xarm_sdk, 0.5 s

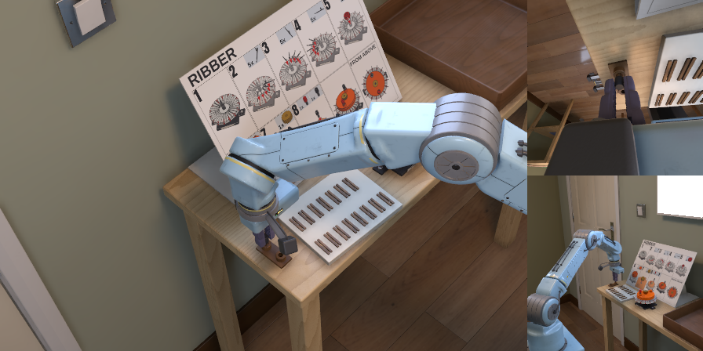R 622 331 801, 0 0 -100, 1 -100 0, 11. Camera 4 796 1887, 51 -40 -77, -69 -72 -8
arm.set_servo_cartesian([622.1, 330.7, 800.7, -179.9, 0.1, 0.6])
arm.set_gripper_position(135)

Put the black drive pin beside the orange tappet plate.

arm.set_servo_cartesian([623.6, 263.5, 877.7, -179.8, -0.1, 0.6])
arm.set_gripper_position(0)
